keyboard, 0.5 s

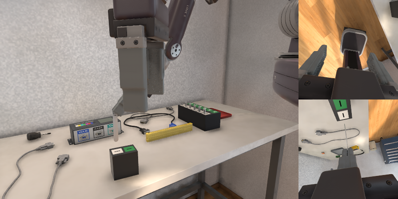R -88 147 513, -63 74 -24, 36 0 -93, 0. L -4 54 273, 0 100 0, 26 0 97, 94. Base. Camera 346, -1 23 97, 100 3 0

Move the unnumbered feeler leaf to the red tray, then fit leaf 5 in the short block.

R> d45 f2 w45 i6 q5 l2
